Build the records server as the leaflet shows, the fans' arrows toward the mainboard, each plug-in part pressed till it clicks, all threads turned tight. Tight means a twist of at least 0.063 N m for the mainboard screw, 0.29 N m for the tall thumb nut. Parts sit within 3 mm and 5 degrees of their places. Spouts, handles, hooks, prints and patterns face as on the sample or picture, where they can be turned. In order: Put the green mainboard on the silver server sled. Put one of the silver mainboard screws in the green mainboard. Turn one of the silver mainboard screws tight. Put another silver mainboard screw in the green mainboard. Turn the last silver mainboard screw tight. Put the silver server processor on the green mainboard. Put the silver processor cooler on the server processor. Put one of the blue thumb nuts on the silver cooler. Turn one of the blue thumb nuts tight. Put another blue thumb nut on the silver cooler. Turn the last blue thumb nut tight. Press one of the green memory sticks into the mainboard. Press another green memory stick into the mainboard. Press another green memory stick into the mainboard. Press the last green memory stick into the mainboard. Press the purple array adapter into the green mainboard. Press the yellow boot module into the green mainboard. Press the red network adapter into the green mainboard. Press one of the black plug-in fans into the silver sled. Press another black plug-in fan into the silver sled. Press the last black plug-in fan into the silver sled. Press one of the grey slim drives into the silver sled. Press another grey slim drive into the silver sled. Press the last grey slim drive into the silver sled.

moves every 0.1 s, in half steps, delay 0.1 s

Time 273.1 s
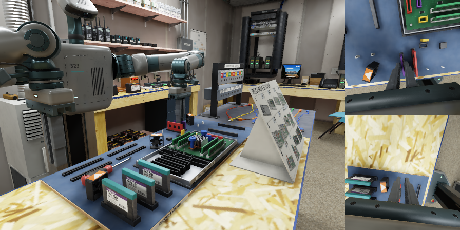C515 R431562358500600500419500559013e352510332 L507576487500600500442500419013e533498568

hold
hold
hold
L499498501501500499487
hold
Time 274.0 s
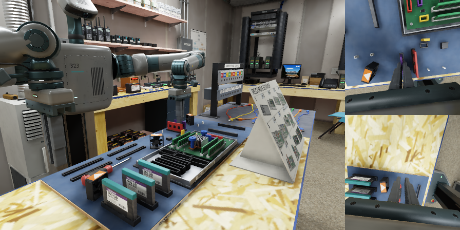C515 R431562358500600500419500559013e352510332 L507577488500600500442500419004e533498568

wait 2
L497490500
L499478501
L503454494
L510428485
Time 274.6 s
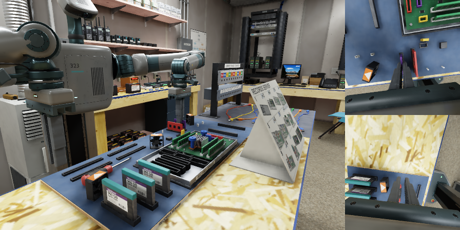C515 R431562358500600500419500559013e352510332 L507575487500600500442500419004e533498568

L526420461
L546432430
L562456406e518470415
L570478392e519480403
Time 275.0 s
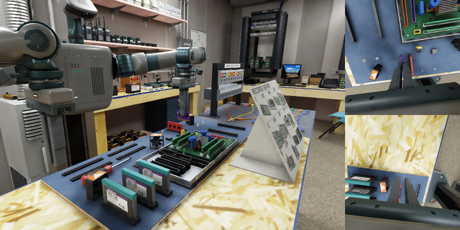C515 R431562358500600500419500559013e352510332 L513563480500600500442500419004e533492563

L575492388e517484400
L576496386
L575500390
L570504395
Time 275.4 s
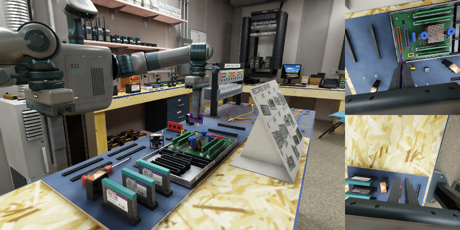C515 R431562358500600500419500559013e352510332 L526561460499600501442500419004e536489546

L560510413
L543516438
L526516466
L511510486
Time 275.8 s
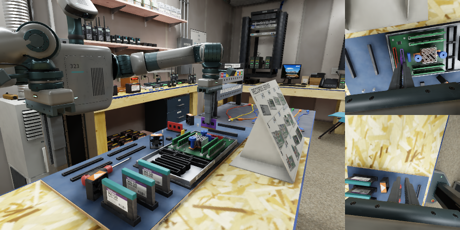C515 R431562358500600500419500559013e352510332 L536563446500600501442501419004e538490532

hold
hold
hold
L499514501e500502497
Re503496500 L500530503
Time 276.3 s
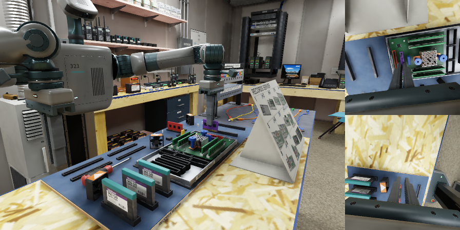C515 R431562358500600500419500559013e352510332 L536564445500600500442500419004e538491530

L500540503
L499540501
L499536501
L499532501
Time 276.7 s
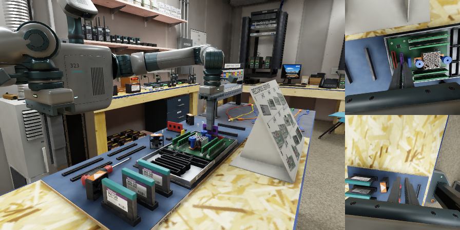C515 R431562358500600500419500559013e352510332 L537570445500600500442500419004e538493529

L499530501497502500500
L499534501
L499530501
hold
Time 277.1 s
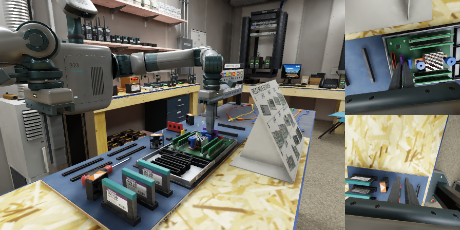C515 R431562358500600500419500559013e352510332 L537573445500600500441500419004e538495530

L499530501500500500500
hold
hold
L499518501
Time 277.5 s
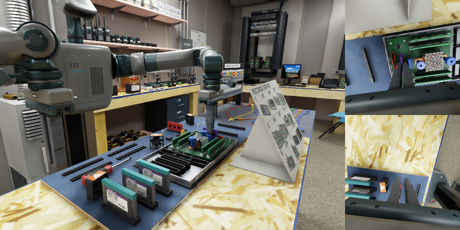C515 R431562358500600500419500559013e352510332 L537573445501600500442501419004e538495529

L499506501
L499500501
L499498501
L499496501
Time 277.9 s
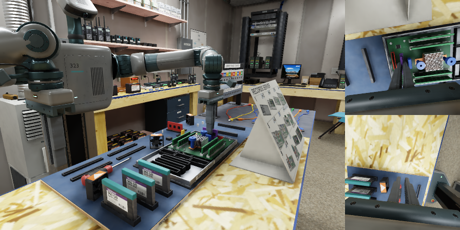C515 R431562358500600500419500559013e352510332 L537573445501600500441501419004e538495529

hold
hold
L499498501500500500510
hold
hold
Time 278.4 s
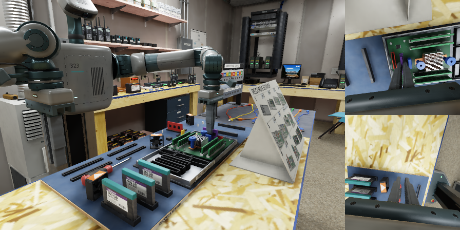C515 R431562358500600500419500559013e352510332 L537573445500600500441500419004e538495530

L499496501
L499484501
L497470503500498500500
L487452507500484500500
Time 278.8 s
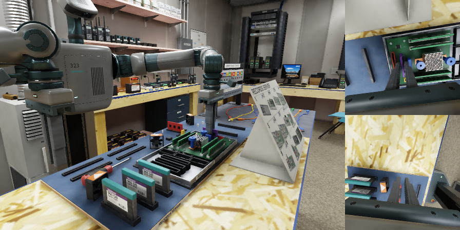C515 R431562358500600500419500559013e352510332 L537572445500600500441500419014e538495530

L472444514500466500500e494464508
L447452524500442500500
L429468533500426500500
L415484539500412500500
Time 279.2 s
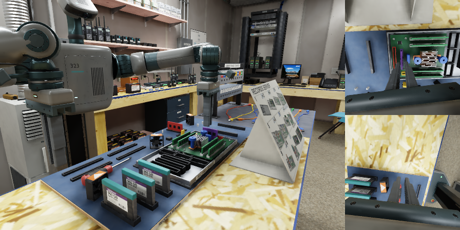C515 R431562358500600500419500559013e352510332 L533564447500600500456500410014e538490532

L412494542499406501500
L411502540499400501500e496482513
L415508539500400503500
L428518535501402501500
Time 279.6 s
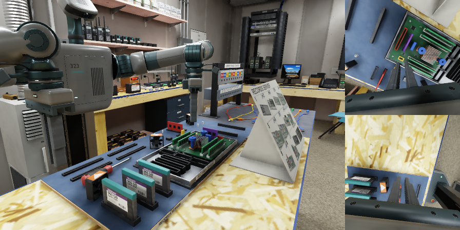C515 R431562358500600500419500559013e352510332 L518563453501600499508499400014e537487536

L443526528500406503500
L464528518501414501500
L482524510500426503500e500504494
L493514504500452500500
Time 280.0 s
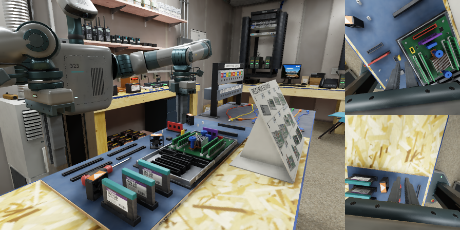C515 R431562358500600500419500559013e352510332 L508566458500600500560500420014e537486536

L497506503500476500500
hold
L499498501
hold
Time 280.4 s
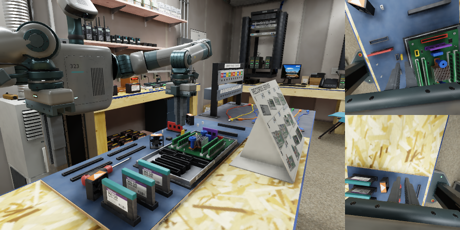C515 R431562358500600500419500559013e352510332 L507568458500600500575500434014e537486536

hold
L507510510500502500503
L514524517
L517540523
L514546520
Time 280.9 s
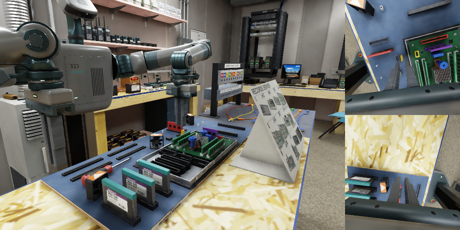C515 R431562358500600500419500559013e352510332 L508570459500600500575500434017e537487537

L507546513
L503538506
L500524503
hold
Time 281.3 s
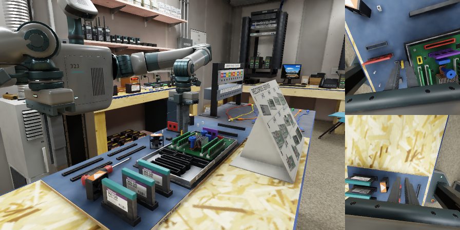C515 R431562358500600500419500559013e352510332 L510578461500600500575500434017e538492539

hold
hold
L499500501500500500483
hold
hold
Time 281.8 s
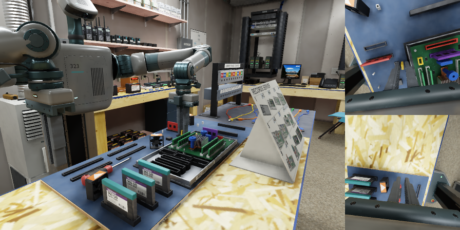C515 R431562358500600500419500559013e352510332 L510579461500600500575500434017e538493539

hold
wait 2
L499496501
L499484501
L500468500
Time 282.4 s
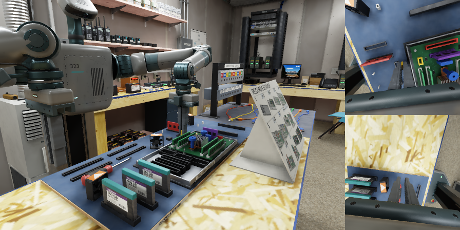C515 R431562358500600500419500559013e352510332 L510579461500600500575500434006e538493539

L507438496499496499500
L520418489500494500500e493456504
L546428472500490500500e493460490
L564456457500488500500
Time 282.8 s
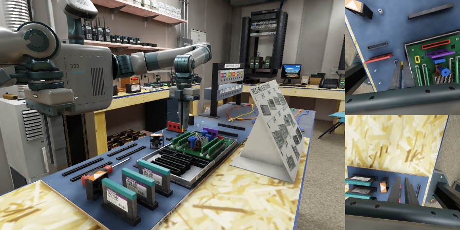C515 R431562358500600500419500559013e352510332 L511571460500600500576500435006e537488540

L560492458500488500500
L541512471500490500500
L521514487499494499500
hold
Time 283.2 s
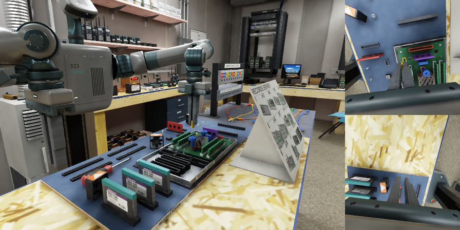C515 R431562358500600500419500559013e352510332 L521567454499600501580501440006e537486536

hold
hold
hold
L499512501
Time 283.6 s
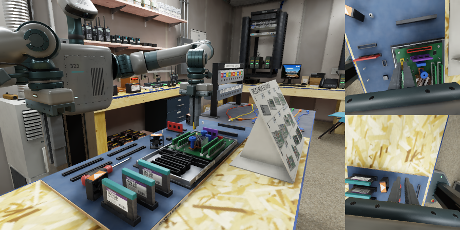C515 R431562358500600500419500559013e352510332 L522568453500600500581500441006e537487536

L499524501
L497532503
L499530501
L499528501
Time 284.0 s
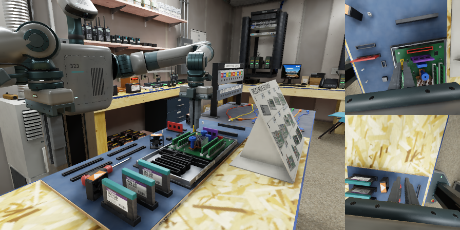C515 R431562358500600500419500559013e352510332 L522571453500600500581500441006e537489536

L499526501
L499526501
L499526501
L499522501
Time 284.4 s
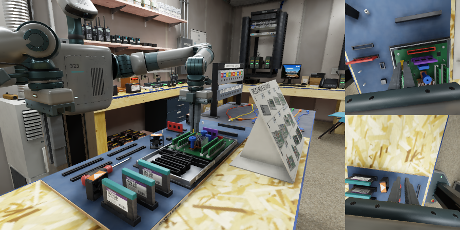C515 R431562358500600500419500559013e352510332 L522575453501600500581499441006e538491535

hold
hold
L499512501
L499506501
L499502501
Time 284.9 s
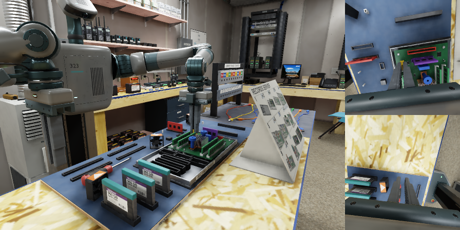C515 R431562358500600500419500559013e352510332 L522575453501600500581499441006e538492535

L499498501
hold
hold
L499498501500500500510
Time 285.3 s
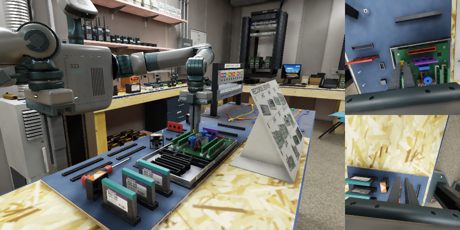C515 R431562358500600500419500559013e352510332 L522575453500600500581500441006e538492535

hold
L499500501
hold
hold
hold
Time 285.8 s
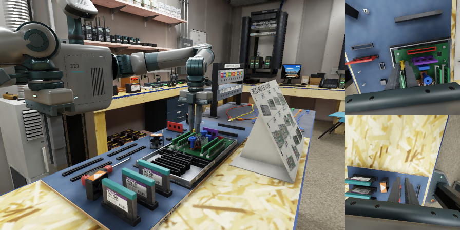C515 R431562358500600500419500559013e352510332 L522576453500600500581500441016e538492535

L499494501
L499480501e499486501
L497462503e497478506
L491440511500512500500e494468511
L483428522500528500500e493466521
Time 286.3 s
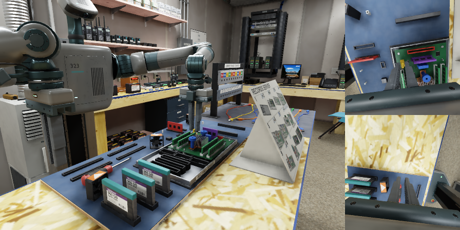C515 R431562358500600500419500559013e352510332 L522572453500600500581500441016e538490535

L467440541500552500500e494476537
L453466560500572500500e495492549
L443490573500590500500e497506557
L438502577500602500500e497512557
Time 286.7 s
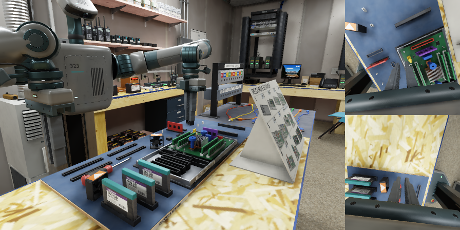C515 R431562358500600500419500559013e352510332 L516563460500600500558500419016e536485541

L440506576500608500500e495514552
L440508573501610501500
L447508566501608501500
L454506556501604501500
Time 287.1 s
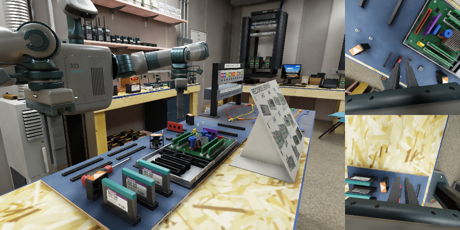C515 R431562358500600500419500559013e352510332 L506564473500600499498499400016e535487551

L467504541500594500500
L479502527500580500500e497506514
L489500514500552500500
hold
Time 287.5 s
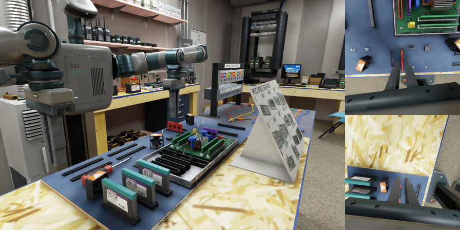C515 R431562358500600500419500559013e352510332 L500565479500600499447500415016e535490557

L497498503501508501500
hold
hold
hold
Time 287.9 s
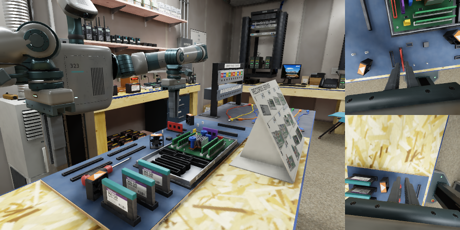C515 R431562358500600500419500559013e352510332 L500565480500600500442500419016e535490557

L503514500
L506530497
L506544497
L503548497
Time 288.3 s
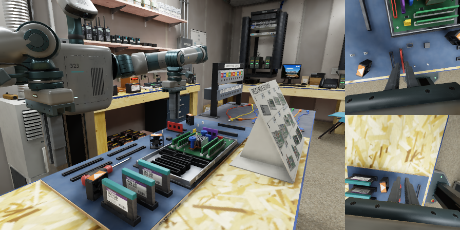C515 R431562358500600500419500559013e352510332 L501568479500600500442500419016e535491557

L501546499
L500538500
L499524501
hold
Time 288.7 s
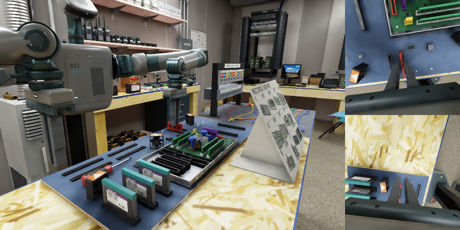C515 R431562358500600500419500559013e352510332 L501576479499600500442500419016e536495556

hold
hold
L499498501499500499484
hold
hold
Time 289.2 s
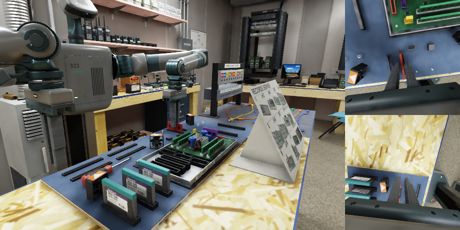C515 R431562358500600500419500559013e352510332 L501577479500600500442500419015e536496555

hold
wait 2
L499496501
L499484501
L500466500
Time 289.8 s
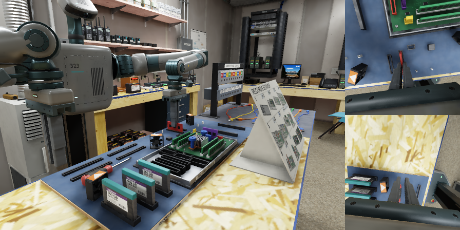C515 R431562358500600500419500559013e352510332 L501576479500600499442500419004e536496556

L507434496e493462499
L519410487e492450497
L544406468e493450487
L570422448e497462472
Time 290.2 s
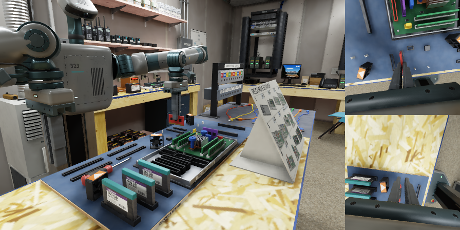C515 R431562358500600500419500559013e352510332 L503565478500600499442499419004e535491556

L594450433
L607476423
L614492419
L613500418500502497500e511506428
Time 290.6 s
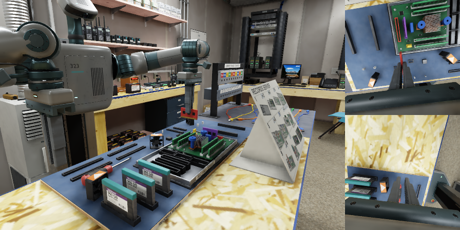C515 R431562358500600500419500559013e352510332 L519557466499600500442499419004e535487551

L607512423e509508427
L595524432e508512431
L568534453
L540536472
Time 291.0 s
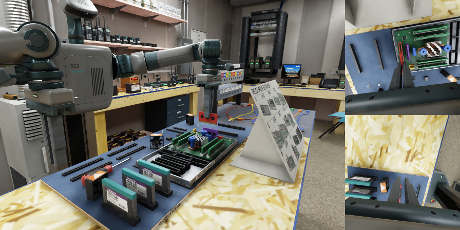C515 R431562358500600500419500559013e352510332 L537560453499600501441500419004e537488539

L517526489
hold
hold
hold
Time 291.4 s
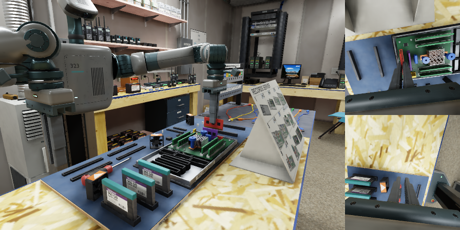C515 R431562358500600500419500559013e352510332 L541564451500600500441500419004e538490536

L499516501
L499532501
L499542504
L499540504
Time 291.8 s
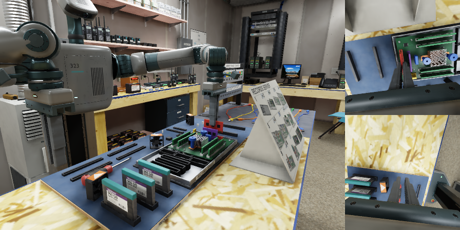C515 R431562358500600500419500559013e352510332 L541567451500600500441500419004e538492536

L497536503
L499532501
L499532501
L499530501e501512493
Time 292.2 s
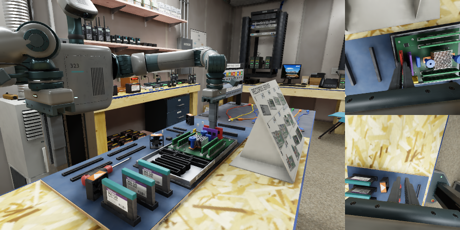C515 R431562358500600500419500559013e352510332 L541573451500600500441500419004e538495536

L499530501
hold
hold
hold
hold
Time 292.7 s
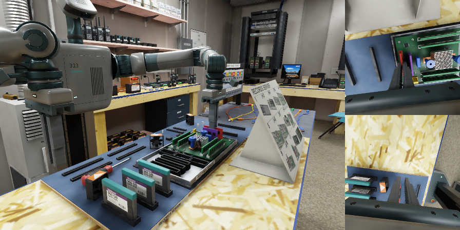C515 R431562358500600500419500559013e352510332 L541573451501600500441501419004e538495535

L500518503
L500506503
L500500503
L499498501
L499496501
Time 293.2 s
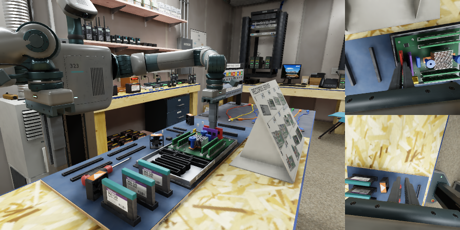C515 R431562358500600500419500559013e352510332 L541573451501600500441500419004e538495535

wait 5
L499496501
hold
hold
L499504501
L499512501
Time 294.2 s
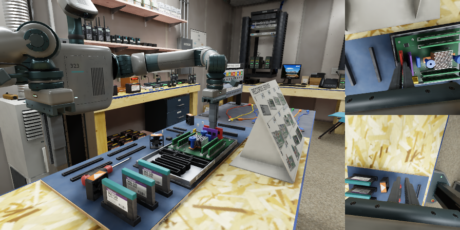C515 R431562358500600500419500559013e352510332 L541573451500600500441500419004e538495535

L499520501
L499526501
L499522501
L499516501
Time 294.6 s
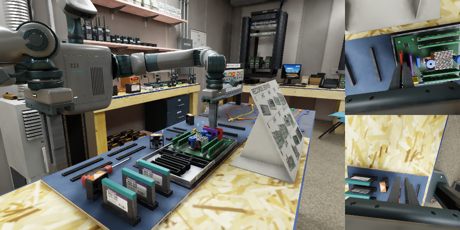C515 R431562358500600500419500559013e352510332 L541573451501600500441500419004e538495535

L497508503
L497500503
L497498503
hold
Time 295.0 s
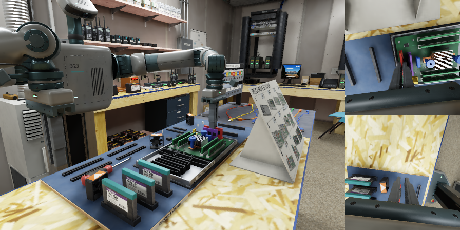C515 R431562358500600500419500559013e352510332 L541573451501600500441500419004e538495535

hold
L499498501500498500510
hold
hold
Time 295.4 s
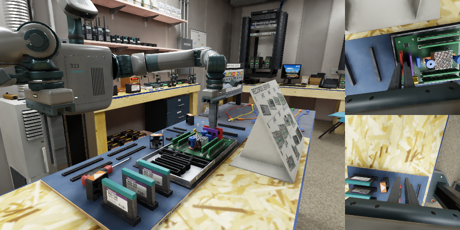C515 R431562358500600500419500559013e352510332 L541573451501600500442500419014e538495536

hold
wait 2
L499494501
L497482503
L499464504500502500500e497480500
